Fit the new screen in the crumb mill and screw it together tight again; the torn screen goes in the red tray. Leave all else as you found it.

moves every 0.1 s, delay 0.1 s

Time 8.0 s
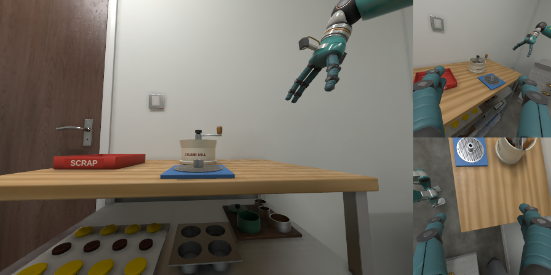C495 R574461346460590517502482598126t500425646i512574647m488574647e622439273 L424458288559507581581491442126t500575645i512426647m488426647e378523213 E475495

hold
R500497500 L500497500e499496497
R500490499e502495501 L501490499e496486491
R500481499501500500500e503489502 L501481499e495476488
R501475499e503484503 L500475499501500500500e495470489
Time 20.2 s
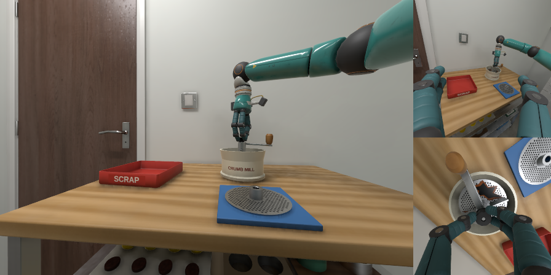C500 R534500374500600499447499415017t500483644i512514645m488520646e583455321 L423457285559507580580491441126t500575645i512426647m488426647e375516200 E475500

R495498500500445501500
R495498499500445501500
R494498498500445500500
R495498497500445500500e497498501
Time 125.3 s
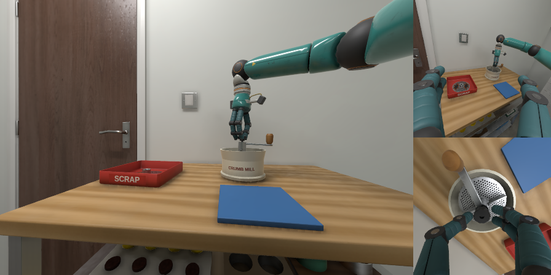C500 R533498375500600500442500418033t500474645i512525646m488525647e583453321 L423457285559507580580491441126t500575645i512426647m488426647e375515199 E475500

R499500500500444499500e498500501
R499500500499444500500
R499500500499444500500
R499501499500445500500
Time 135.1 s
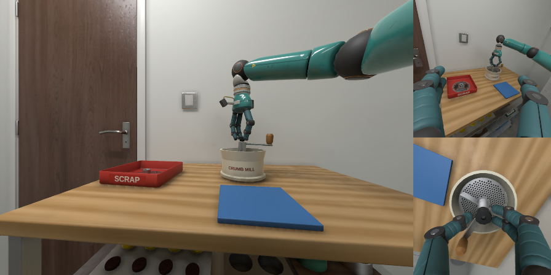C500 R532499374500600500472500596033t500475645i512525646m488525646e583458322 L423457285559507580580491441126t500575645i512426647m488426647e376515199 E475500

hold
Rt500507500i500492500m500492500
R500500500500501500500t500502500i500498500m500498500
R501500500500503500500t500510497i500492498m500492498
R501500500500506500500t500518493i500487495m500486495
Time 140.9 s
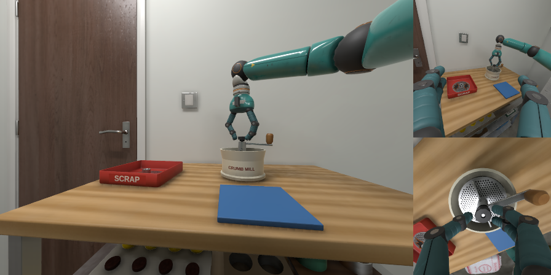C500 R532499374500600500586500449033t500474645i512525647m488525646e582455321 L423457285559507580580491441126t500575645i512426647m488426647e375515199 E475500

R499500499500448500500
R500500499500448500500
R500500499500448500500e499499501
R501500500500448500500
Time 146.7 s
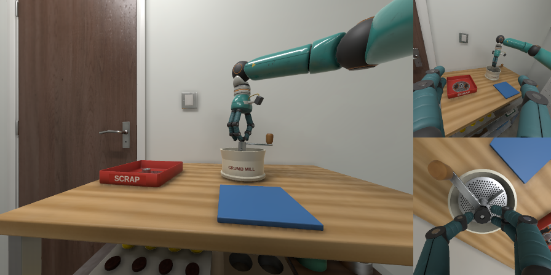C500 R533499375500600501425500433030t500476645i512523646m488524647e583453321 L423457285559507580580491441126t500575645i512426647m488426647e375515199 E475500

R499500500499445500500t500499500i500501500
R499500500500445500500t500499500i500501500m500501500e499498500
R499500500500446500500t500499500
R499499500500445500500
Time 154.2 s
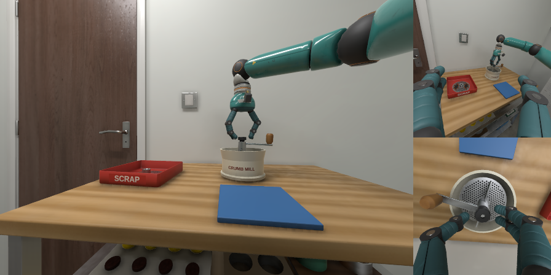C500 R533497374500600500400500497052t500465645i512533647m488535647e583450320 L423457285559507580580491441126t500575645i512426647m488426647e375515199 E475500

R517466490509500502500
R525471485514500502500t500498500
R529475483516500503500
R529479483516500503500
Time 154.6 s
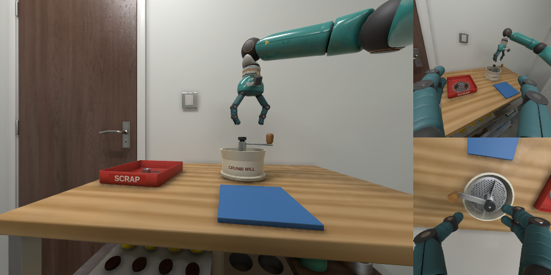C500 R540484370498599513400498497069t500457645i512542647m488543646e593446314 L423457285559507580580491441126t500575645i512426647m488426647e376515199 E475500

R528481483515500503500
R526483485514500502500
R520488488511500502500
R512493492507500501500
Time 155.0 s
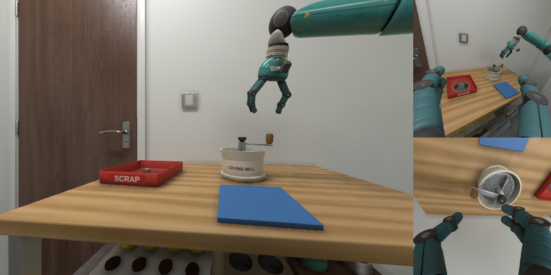C500 R552475364494593536400495496069t500456645i512542647m488543646e610447300 L423457285559507580580491441126t500575645i512426647m488426647e375515199 E475500

R506497497
hold
hold
hold
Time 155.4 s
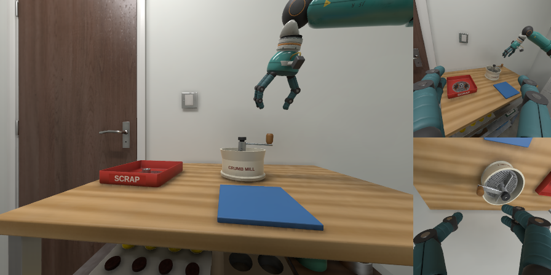C500 R555473362493591542400495496069t500456645i512542647m488543646e614448296 L423457285559507580580491441126t500575645i512426647m488426647e375515199 E475500

hold
hold
hold
hold
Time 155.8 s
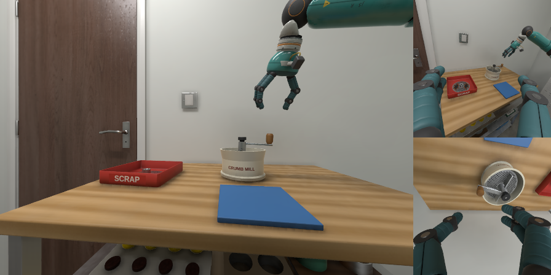C500 R555473362493591542400495496069t500456645i512542647m488543646e614448296 L423457285559507580580491441126t500575645i512426647m488426647e375515199 E475500

hold
hold
hold
hold
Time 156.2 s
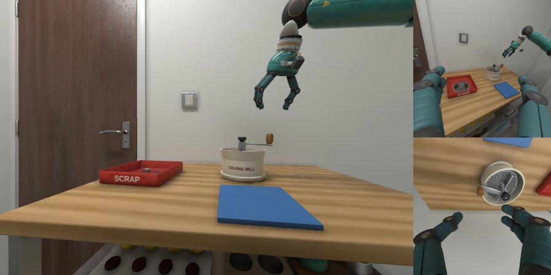C500 R555473362493591542400495496069t500456645i512542647m488543646e614448296 L423457285559507580580491441126t500575645i512426647m488426647e375515199 E475500

done
